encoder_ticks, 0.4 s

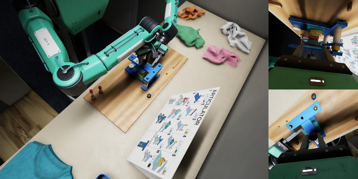R joints 86 19 -81 101 88 -97 -76, 535 -1 952, 1 1 -100, -38 -92 -1, 30. L joints 66 48 -79 110 116 -39 -51, 535 41 909, 1 -88 -47, 100 1 0, 65. Torso joints 569. Base. Camera 805 -488 1612, -26 42 -87, 77 63 7
3032,2265,1123,3195,3045,939,1182,30,2802,2597,1151,3298,3372,1609,1463,65,569,0,0,2048

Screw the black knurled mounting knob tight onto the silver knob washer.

3021,2264,1115,3193,3033,947,1180,0,2802,2598,1151,3298,3374,1609,1462,55,569,0,0,2048
